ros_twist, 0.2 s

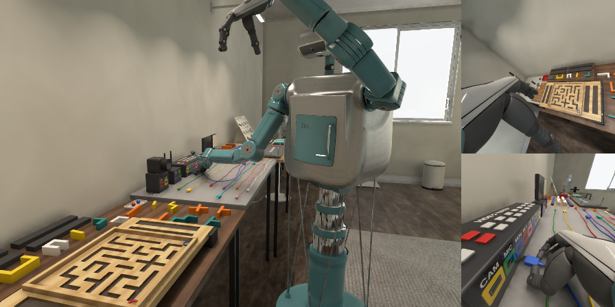R 250 -755 -2, 33 -53 -78, -84 -54 2, 6, tips 18 32 107, 19 61 108, 7 45 63. L 559 99 574, 0 0 -100, -100 0 0, 96, tips 15 12 123, 21 -106 124, 4 -106 125. Base. Camera 1066 794 436, -55 -81 -18, -83 56 0

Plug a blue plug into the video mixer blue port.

right_twist: {linear: {x: 0.000, y: 0.000, z: 0.000}, angular: {x: 0.00, y: 0.00, z: 0.00}}
right_gripper: {position: 0.005}
right_thumb: {thumb_x: -0.008, thumb_y: -0.092, thumb_z: 0.052}
right_index: {index_x: -0.014, index_y: 0.083, index_z: 0.052}
right_middle: {middle_x: 0.000, middle_y: 0.000, middle_z: 0.000}
left_twist: {linear: {x: 0.000, y: 0.000, z: 0.000}, angular: {x: 0.00, y: 0.00, z: 0.00}}
left_gripper: {position: 0.096}
left_thumb: {thumb_x: 0.000, thumb_y: 0.000, thumb_z: 0.000}
left_index: {index_x: 0.000, index_y: 0.000, index_z: 0.000}
left_middle: {middle_x: 0.000, middle_y: 0.000, middle_z: 0.000}
cmd_vel: {linear: {x: 0.000, y: 0.000}, angular: {z: 0.00}}
